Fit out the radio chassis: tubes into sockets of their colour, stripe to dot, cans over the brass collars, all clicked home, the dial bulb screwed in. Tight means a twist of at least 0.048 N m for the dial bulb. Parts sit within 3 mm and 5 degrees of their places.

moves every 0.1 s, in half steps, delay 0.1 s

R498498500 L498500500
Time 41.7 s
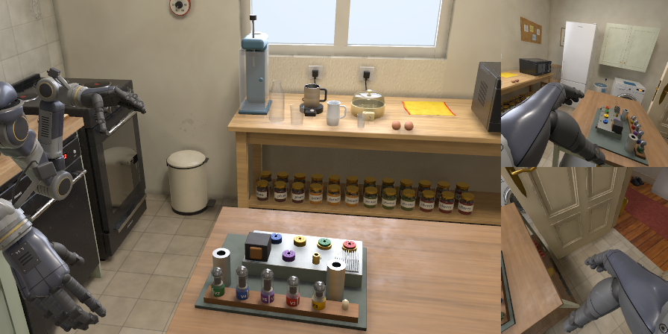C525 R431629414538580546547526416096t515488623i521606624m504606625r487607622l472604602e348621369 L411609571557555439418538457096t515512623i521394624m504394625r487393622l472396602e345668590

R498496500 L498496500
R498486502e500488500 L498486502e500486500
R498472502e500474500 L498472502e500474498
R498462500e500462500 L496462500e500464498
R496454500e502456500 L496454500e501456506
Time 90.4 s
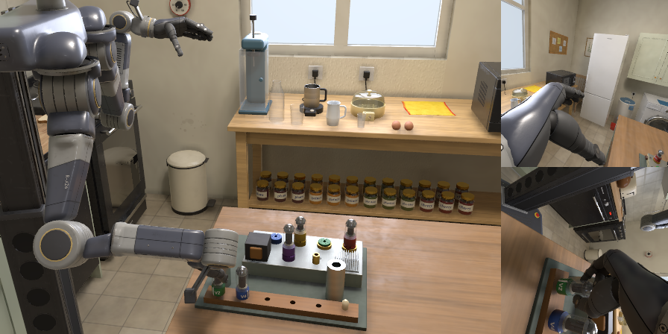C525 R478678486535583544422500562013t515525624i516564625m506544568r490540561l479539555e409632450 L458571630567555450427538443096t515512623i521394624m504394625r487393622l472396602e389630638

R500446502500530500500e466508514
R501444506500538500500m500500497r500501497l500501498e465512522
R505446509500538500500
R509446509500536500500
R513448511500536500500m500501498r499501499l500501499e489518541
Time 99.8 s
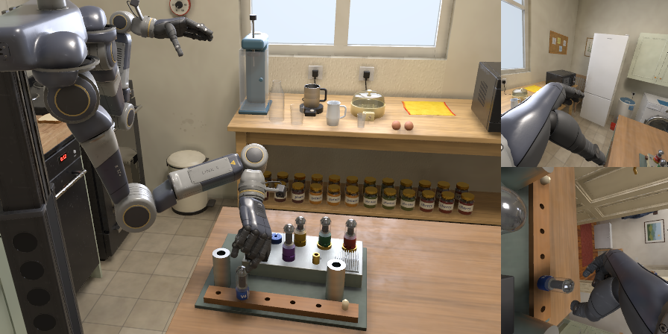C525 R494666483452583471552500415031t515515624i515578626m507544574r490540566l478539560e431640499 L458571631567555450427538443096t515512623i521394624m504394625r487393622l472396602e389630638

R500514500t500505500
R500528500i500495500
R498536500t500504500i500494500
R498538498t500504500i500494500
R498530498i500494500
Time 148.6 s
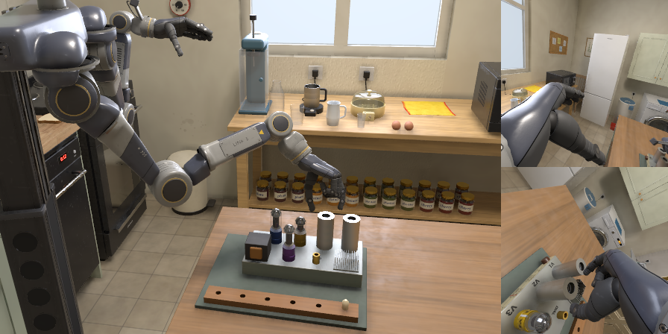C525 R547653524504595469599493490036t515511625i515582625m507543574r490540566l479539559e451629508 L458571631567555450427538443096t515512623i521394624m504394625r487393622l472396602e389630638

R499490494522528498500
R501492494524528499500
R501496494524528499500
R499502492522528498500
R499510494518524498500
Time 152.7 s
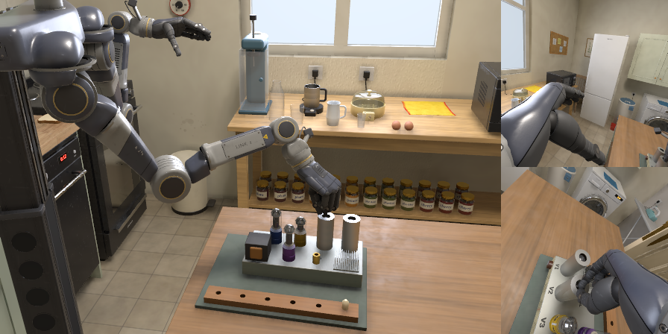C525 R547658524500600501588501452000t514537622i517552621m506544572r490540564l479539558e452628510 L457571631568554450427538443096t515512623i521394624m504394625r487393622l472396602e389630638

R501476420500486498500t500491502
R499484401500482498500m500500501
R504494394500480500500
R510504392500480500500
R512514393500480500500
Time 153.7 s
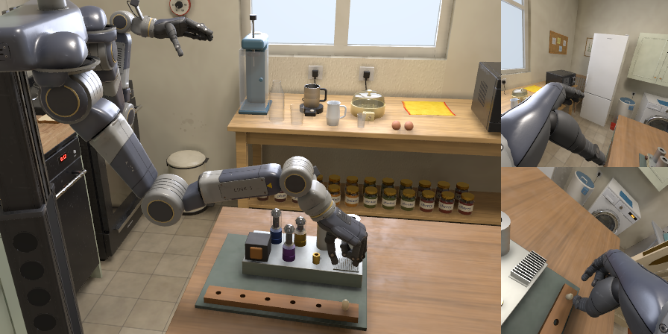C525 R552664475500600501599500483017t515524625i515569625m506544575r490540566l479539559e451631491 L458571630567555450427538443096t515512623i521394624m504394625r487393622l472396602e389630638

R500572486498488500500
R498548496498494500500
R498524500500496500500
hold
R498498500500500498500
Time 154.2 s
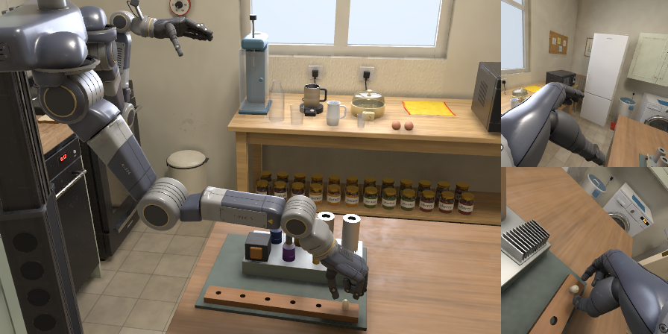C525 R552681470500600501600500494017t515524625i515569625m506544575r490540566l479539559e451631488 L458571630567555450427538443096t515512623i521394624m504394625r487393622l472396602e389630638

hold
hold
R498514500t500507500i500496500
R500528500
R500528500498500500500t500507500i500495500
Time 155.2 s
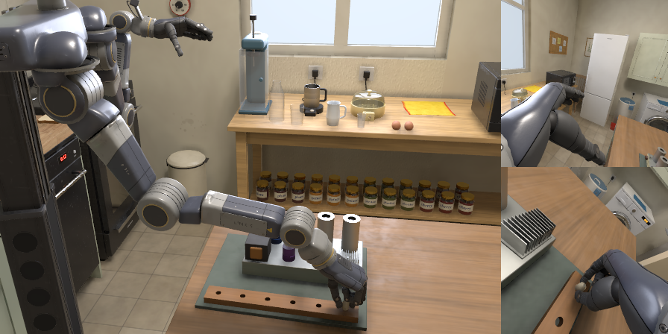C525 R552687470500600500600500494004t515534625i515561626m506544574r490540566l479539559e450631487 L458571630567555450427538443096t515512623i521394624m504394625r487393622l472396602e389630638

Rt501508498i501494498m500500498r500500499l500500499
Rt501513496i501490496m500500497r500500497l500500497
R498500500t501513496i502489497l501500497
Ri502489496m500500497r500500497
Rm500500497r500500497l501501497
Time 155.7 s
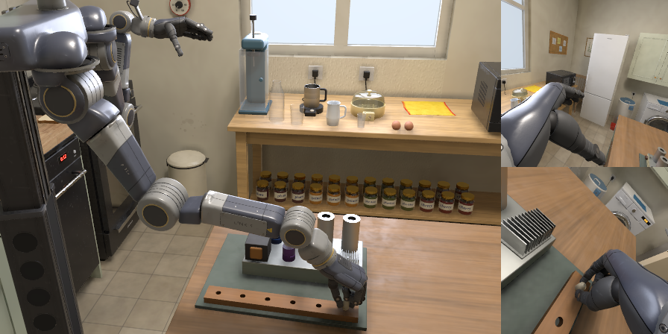C525 R552687470500600500600500494001t515535624i516560625m506544572r490540564l479539557e450631487 L458571630567555450427538443096t515512623i521394624m504394625r487393622l472396602e389630638

Rm500500497
Rm500500497r500500497
Rm500500497r500501497l500500498
R498496498
R498484498m500500497r500501497l500500498
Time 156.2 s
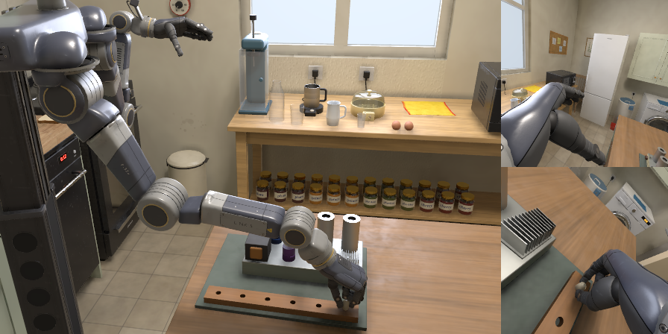C525 R552687470500600500600500494002t515535624i516560625m506544567r490541559l479540553e450631487 L458571630567555450427538443096t515512623i521394624m504394625r487393622l472396602e389630638

R500470500
R498450504500498500500
R495434508500496500500m500501497r500501499l500501499
R490424519500496500500
R484422536500496500500
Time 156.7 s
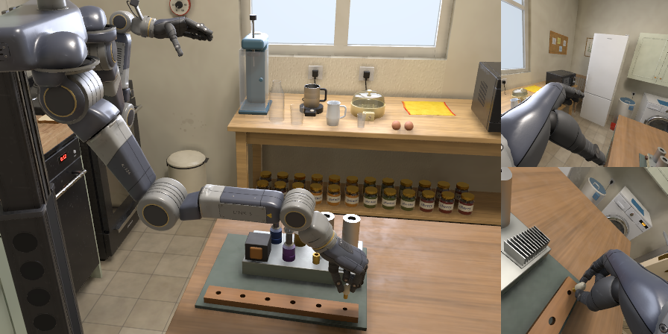C525 R552675472500600500600500495002t515535624i516560625m506545564r490542557l479541551e450631488 L458571630567555450427538443096t515512623i521394624m504394625r487393622l472396602e389630638

R476436558500494500500t502512496r499501499l500501499
R470456573
R465478583500496502500
R464492587502494502500
R467502579
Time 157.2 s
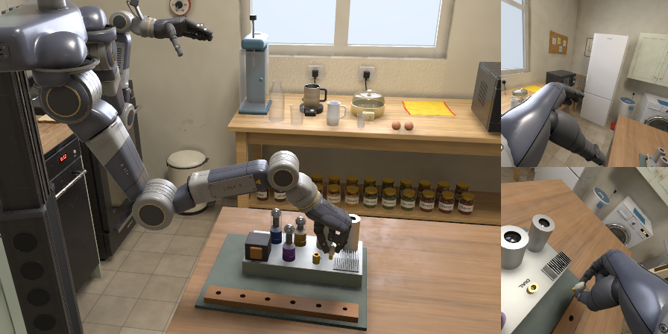C525 R545662491500600499600500500002t515536624i516560625m506545563r490543556l478542550e446634493 L458571630567555450427538443096t515512623i521394624m504394625r487393622l472396602e389630638

R472506567500496500500
R481510546
R487514527
R493510511
hold
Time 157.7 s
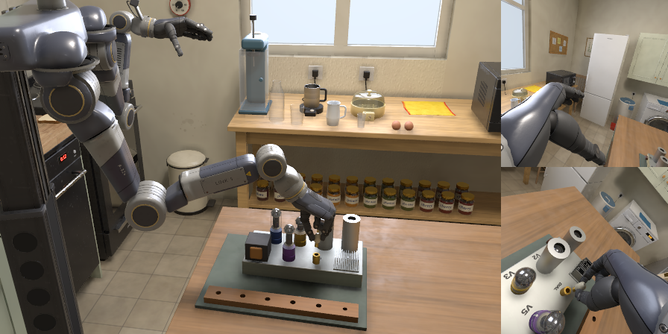C525 R539665505500600500600500502002t515536624i516560625m506545563r490543556l478542550e439637496 L458571631567555450427538443096t515512623i521394624m504394625r487393622l472396602e389630638

hold
hold
R498508500
R498516500
R498520500
R500518498
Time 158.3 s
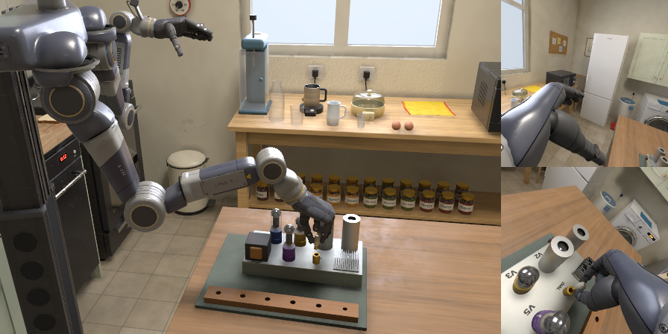C525 R539667505500600500600500502002t515536624i516560625m506545563r490543556l478542550e439637496 L458571631567555450427538443096t515512623i521394624m504394625r487393622l472396602e389630638

R498514498
R498510498
R498508498
R498508498
R498506498
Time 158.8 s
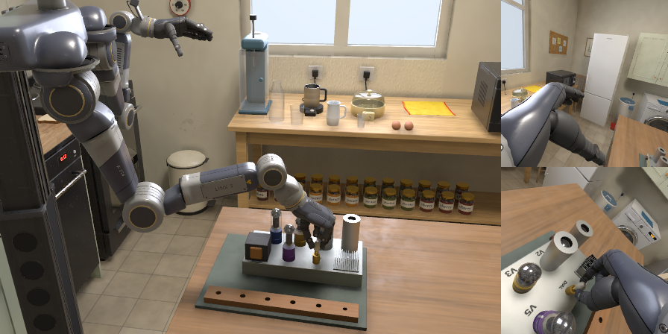C525 R540671505500600500600500502002t515536624i516560625m506545563r490543556l478542550e438638496 L458571630567555450427538443096t515512623i521394624m504394625r487393622l472396602e389630638

R498504498
hold
hold
hold
Rt501506498i501494498m500500501r500500501l500500501
Rt500496500i500504500m500500502r500499502
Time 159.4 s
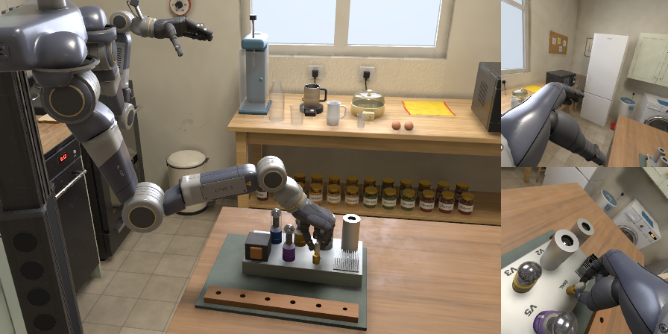C525 R540672505500600500600500502002t516536624i516561625m506545563r490543556l478542550e438638496 L458571631567555450427538443096t515512623i521394624m504394625r487393622l472396602e389630638

Rt498495500i501505500m500500503r500499503l500499502
R498500500t494497500i505503500l501499502
Rt490501500i509499500m500500502r500500502l501499502
Rt489505500i510495500m500500502
Rt493507500i507494500r500500502l500500501
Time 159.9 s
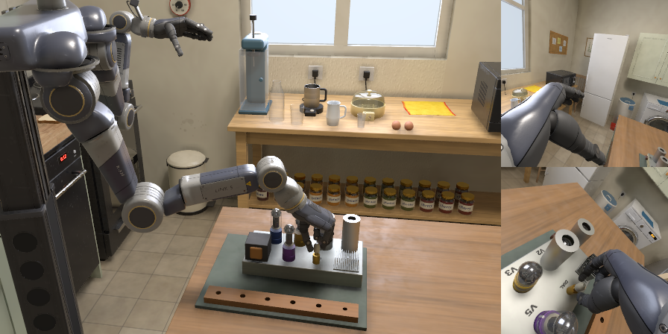C525 R540672505500600500600500502007t508533624i523564625m506545566r490541559l478541553e438638496 L458571631567555450427538443096t515512623i521394624m504394625r487393622l472396602e389630638

Rt500508499i501492499m500500502l500500501
Rt507511499i496489498
Rt510512498i495488496
Rt511507499i496492497l501500501
Rr500500501
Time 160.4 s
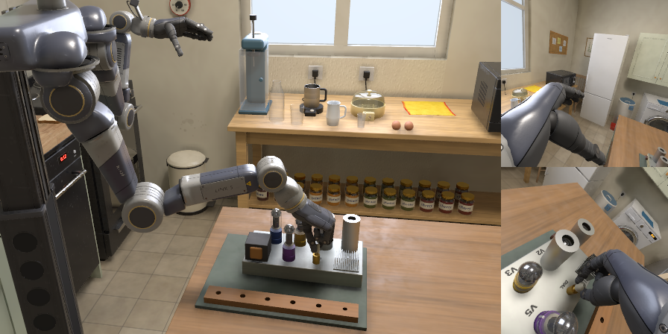C525 R540672505500600500600500502000t506540624i525556625m506545568r490541561l478541554e438638496 L458571631567555450427538443096t515512623i521394624m504394625r487393622l472396602e389630638

Rt510507498i496492497m500500501
Rt510509497i496491496
Rt510510497i495491496
Rt511511496
Ri496489496
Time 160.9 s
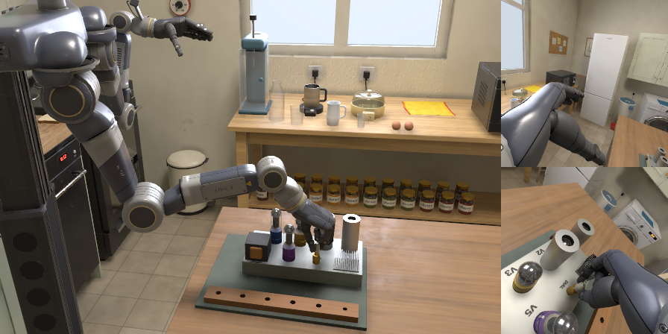C525 R540672505500600500600500502000t509537625i520559625m506545569r490542562l479541555e438638496 L458571630567555450427538443096t515512623i521394624m504394625r487393622l472396602e389630638

Rt509513495
hold
Rt502499500i499501500
Rt501496500i499504500
Rt501496500i499505500
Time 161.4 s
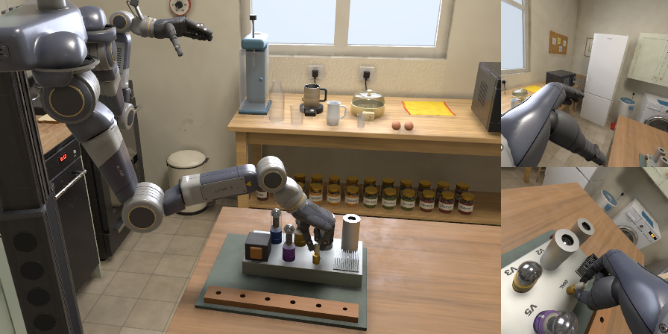C525 R540672505500600500600500502003t515535625i515561626m506545569r490542562l479541555e438638496 L458571630567555450427538443096t515512623i521394624m504394625r487393622l472396602e389630638

Rt498497499i503503499
Rt492500500i508500500
Rt488504500i511497500
Rt489506500i510495500
Rt495508499i504493499
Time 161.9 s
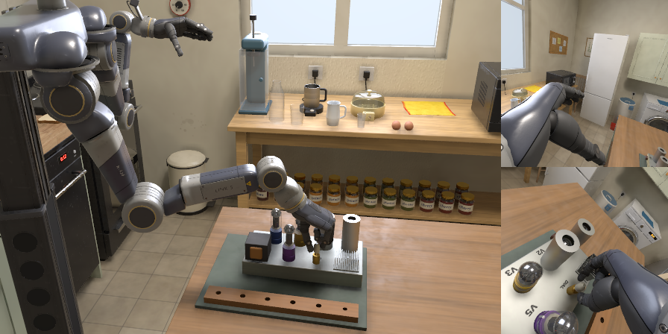C525 R540672505500600500600500502005t507533625i525563625m506545569r490542562l479541555e438638496 L458571631567555450427538443096t515512623i521394624m504394625r487393622l472396602e389630638

Rt504510499i498490498
Rt509512498i494488497
Rt511508499i495491498
hold
Rt510507498i497492497
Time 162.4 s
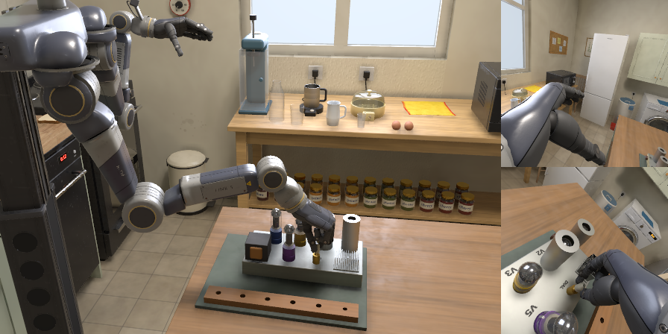C525 R540672505500600500600500502000t507540625i524557625m506545569r490542562l479541555e438638496 L458571631567555450427538443096t515512623i521394624m504394625r487393622l472396602e389630638

Ri497492496
Rt510509497i496491496
Rt510510496i496490496
Rt510512496i496489496
Rt509513495
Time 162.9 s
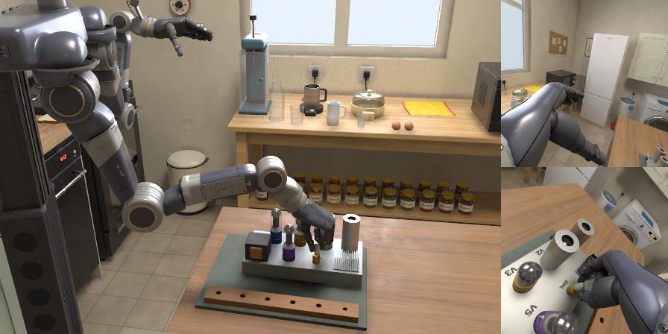C525 R540672505500600500600500502001t511536625i519559626m506545569r490542562l479541555e438638496 L458571630567555450427538443096t515512623i521394624m504394625r487393622l472396602e389630638

hold
Rt503500499i498501500
Rt502497500i499503500
Rt502496500i499505500
Rt499497500i501504500
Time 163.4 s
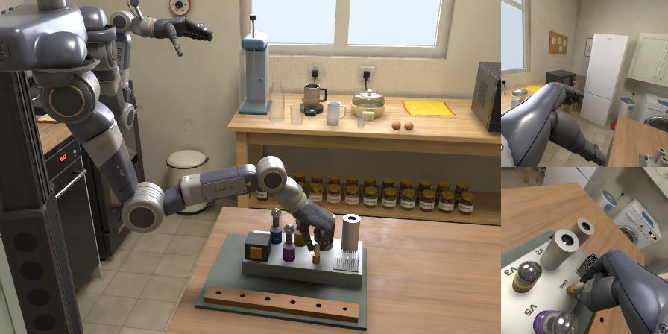C525 R540672505500600500600500502005t516534625i515562626m506545569r490542562l479541555e438638496 L458571630567555450427538443096t515512623i521394624m504394625r487393622l472396602e389630638

Rt494499500i506502500
Rt488503500i510498500
Rt488506500i511495500
Rt493507499i507493499
Rt501509499i500491498
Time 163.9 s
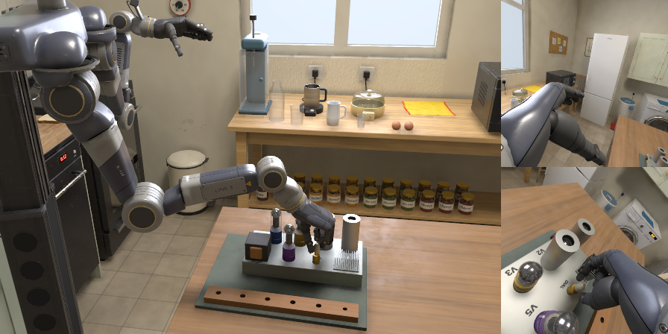C525 R540672505500600500600500502003t504535625i526562626m506545569r490542562l479541555e438638496 L458571630567555450427538443096t515512623i521394624m504394625r487393622l472396602e389630638

Rt508511498i495489497
Rt510512498i494488497
Rt511507499i496492498
hold
Rt511508498i497492497
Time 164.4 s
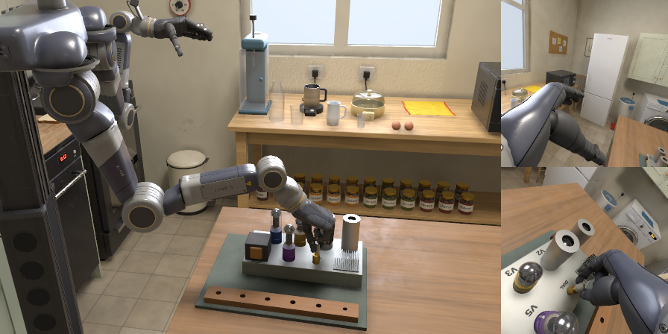C525 R540672505500600500600500502000t507539625i524557626m506545569r490542562l479541555e438638496 L458571631567555450427538443096t515512623i521394624m504394625r487393622l472396602e389630638

Rt510509497i496491496
Rt510510496i495491495
Rt510511495i496490495
Rt509513495i497489495
Ri499488496
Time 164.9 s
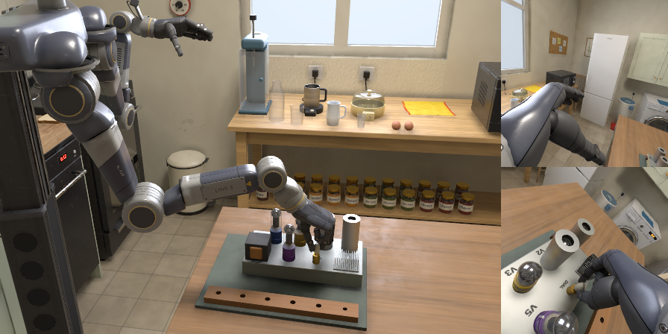C525 R540672505500600500600500502001t512536625i518560625m506545569r490542562l479541555e438638496 L458571630567555450427538443096t515512623i521394624m504394625r487393622l472396602e389630638

hold
Rt502499500i498502500
Rt502496500i499505500
Rt501496500
Rt497497500i504503500
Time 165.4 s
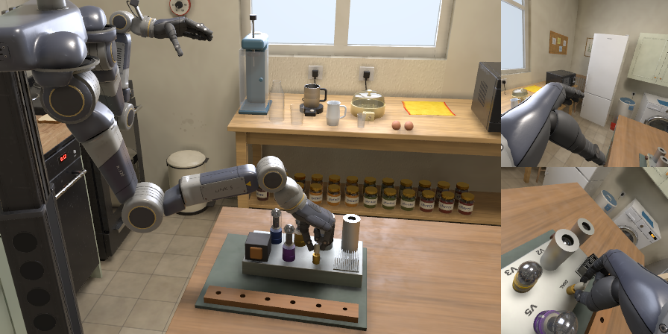C525 R540672505500600500600500502006t516533625i515563625m506545569r490542562l479541555e438638496 L458571630567555450427538443096t515512623i521394624m504394625r487393622l472396602e389630638

R498500498t491501500i509499500
Rt487504500i511496500
Rt490507500i508494500
Rt497508499i502493499
Rt506511499i497490498
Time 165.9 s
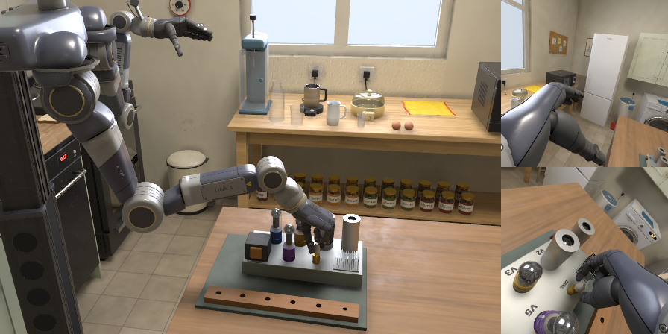C525 R540672505500600500600500502001t503536625i527560625m506545569r490542562l479541555e438638496 L458571630567555450427538443096t515512623i521394624m504394625r487393622l472396602e389630638

Rt510512498i495488497
Rt511507499i496491498
Ri496492497
Rt510507498
Rt510508497i496491496
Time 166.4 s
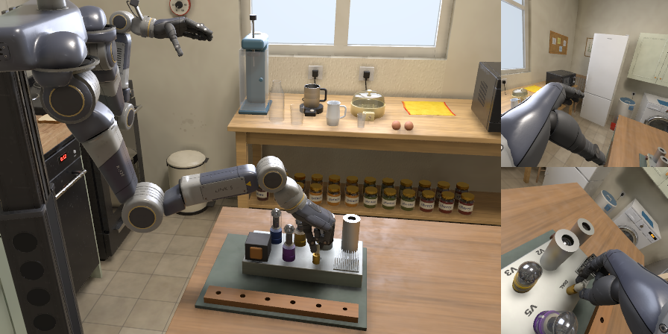C525 R540672505500600500600500502000t508539625i524558626m506545569r490542562l479541555e438638496 L458571630567555450427538443096t515512623i521394624m504394625r487393622l472396602e389630638

Rt510510496i496490496
Ri496490496
Rt509512496i496489496
Rt509513495
hold
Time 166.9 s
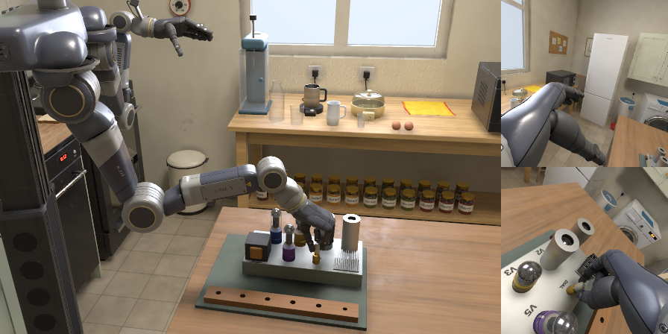C525 R540672505500600500600500502001t513536625i517560626m506545569r490542562l479541555e438638496 L458571630567555450427538443096t515512623i521394624m504394625r487393622l472396602e389630638

Rt503500499i499501499
Rt501497500i499504500
Rt501496500i499505500
Rt498497500i502503500
Rt493499500i507501500
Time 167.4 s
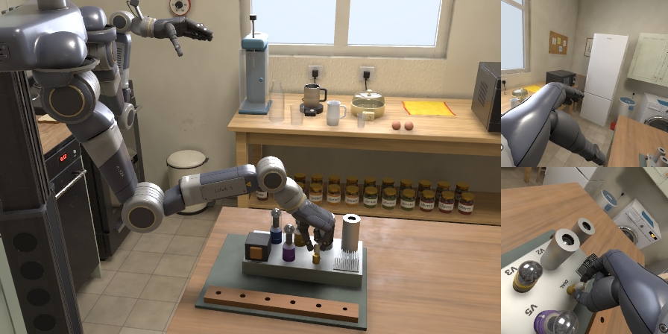C525 R539672505500600500600500502007t516533625i515564625m506545569r490542562l479541555e437638496 L458571630567555450427538443096t515512623i521394624m504394625r487393622l472396602e389630638

Rt489503500i511497500
Rt489506500i511495500
Rt494507499i505493499
Rt502510499i499491498
Rt509512498i495488497
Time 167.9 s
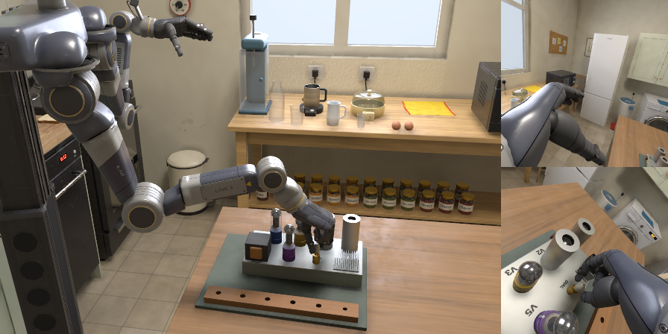C525 R540672505500600500600500502000t504538624i527559625m506545569r490542562l479541555e438638496 L458571630567555450427538443096t515512623i521394624m504394625r487393622l472396602e389630638

Rt510511498i495489497
Rt510507499i496492498
Ri496492497
Rt511507498i496492496
Rt511509497i496491496
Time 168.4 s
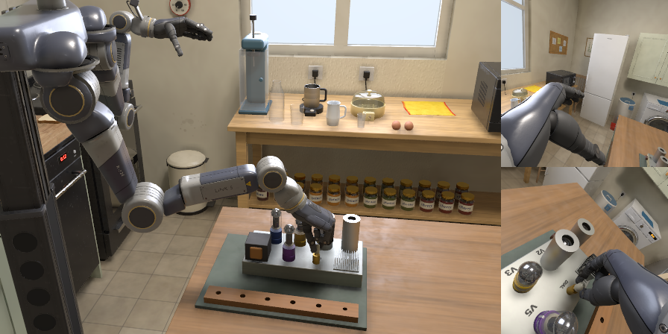C525 R540672505500600500600500502000t507539625i524557626m506545569r490542562l479541555e438638496 L458571631567555450427538443096t515512623i521394624m504394625r487393622l472396602e389630638

Rt511510496i496490496
Ri496490496
Ri496489495
Rt509513495
hold
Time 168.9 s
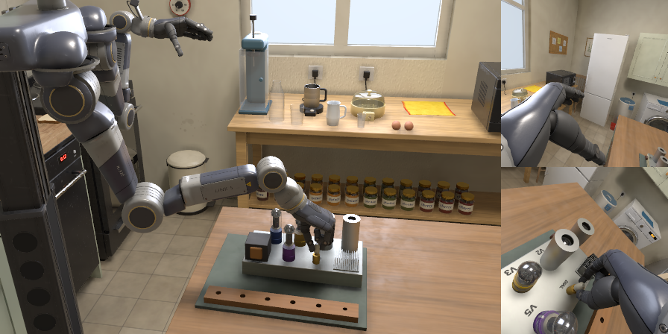C525 R540672505500600500600500502001t513536625i517560625m506545569r490542562l479541555e438638496 L458571630567555450427538443096t515512623i521394624m504394625r487393622l472396602e389630638

Rt502498499i499502500
Rt501495499i499505500
Rt499496500i500505500
Rt495498500i505503500
Rt490502500i510499500
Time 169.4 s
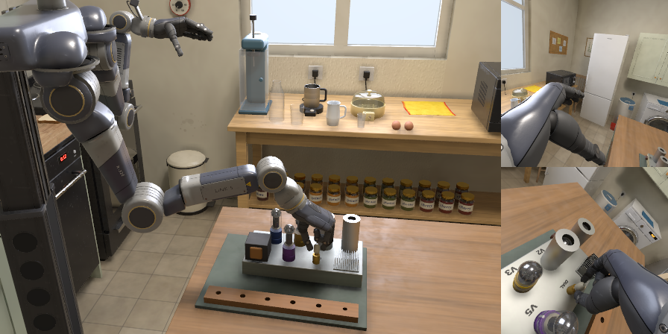C525 R539672505500600500600500502008t516532624i515565625m506545569r490542562l479541555e438638496 L458571631567555450427538443096t515512623i521394624m504394625r487393622l472396602e389630638

Rt488505500i512495500
Rt492507500i508493500
Rt499508500i501492499
Rt507511499i496489498
Rt510512498i494488496
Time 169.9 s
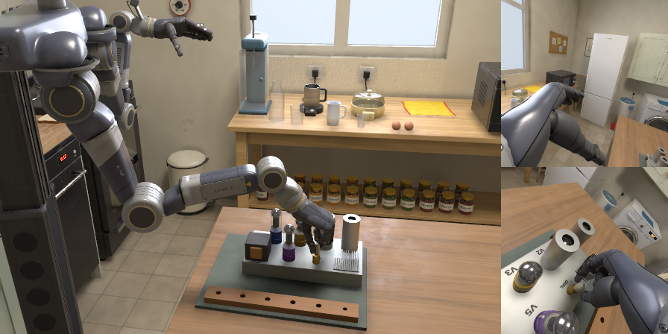C525 R540672505500600500600500502000t505539624i527557625m506545569r490542562l479541555e438638496 L458571630567555450427538443096t515512623i521394624m504394625r487393622l472396602e389630638

Rt510507499i495492498
Rt510507498i496492497
Ri496492497
Rt510509497
Rt510510497i496491496
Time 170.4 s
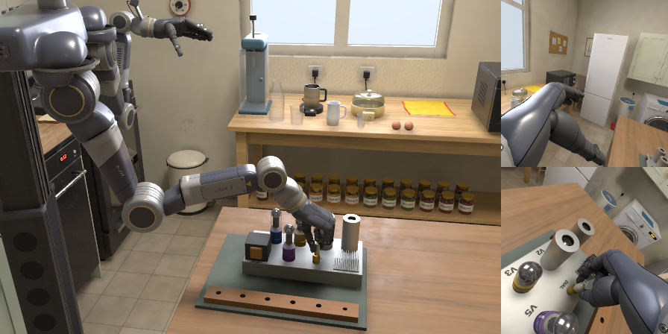C525 R540672505500600500600500502000t509538625i523558626m506545569r490542562l479541555e438638496 L458571631567555450427538443096t515512623i521394624m504394625r487393622l472396602e389630638

Rt510511496
Ri497489495
Rt509513495
Ri499487496
Rt502499499i498501500
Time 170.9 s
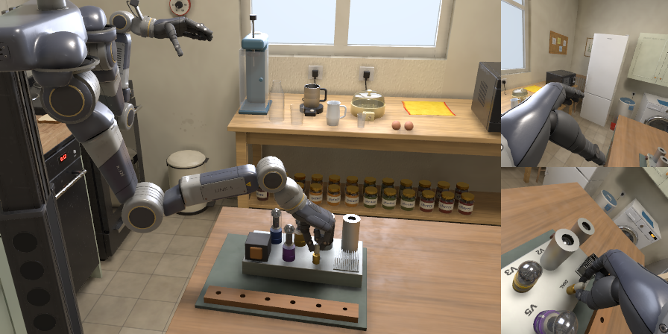C525 R540672505500600500600500502002t515536625i517560625m506545569r490542562l479541555e438638496 L458571630567555450427538443096t515512623i521394624m504394625r487393622l472396602e389630638

Rt501496500i498504500
Rt501496500i499505500
R498500500t497497500i502503500
Rt492500500i508500500
Rt488504500i511496500
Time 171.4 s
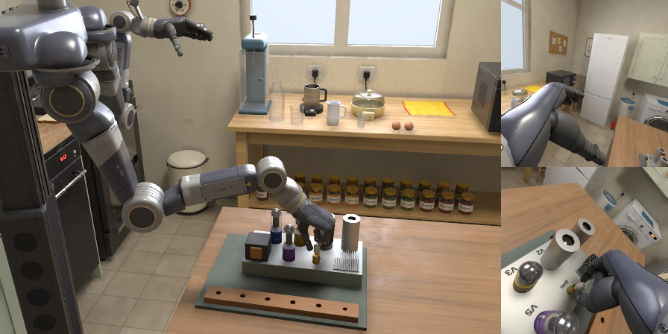C525 R539672505500600500600500502008t515532625i517565625m506545569r490542562l479541555e438638496 L458571631567555450427538443096t515512623i521394624m504394625r487393622l472396602e389630638

Rt489506500i510495500
Rt495508499i504493499
Rt504510499i498491498
Rt510512498i495488497
Rt511508499
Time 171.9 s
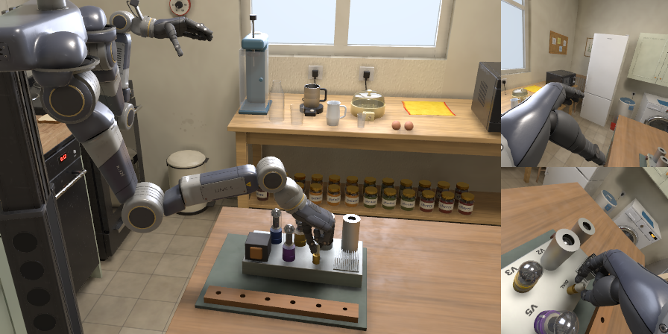C525 R539672505500600500600500502000t505540624i526557625m506545569r490542562l479541555e437638496 L458571631567555450427538443096t515512623i521394624m504394625r487393622l472396602e389630638

Rt510506499i496492497
hold
Rt509508497i495491496
Rt510509497
Rt510510496i496490496
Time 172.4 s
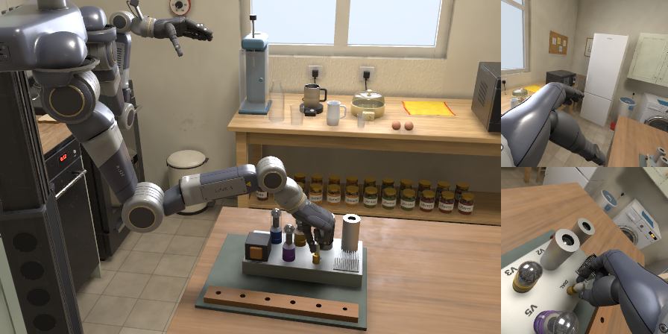C525 R540672505500600500600500502000t509538625i522559626m506545569r490542562l479541555e438638496 L458571630567555450427538443096t515512623i521394624m504394625r487393622l472396602e389630638

Ri497489495
Rt508513495i497488495
Rt508513495
Rt503500499i498500500
Rt502497499i500503500
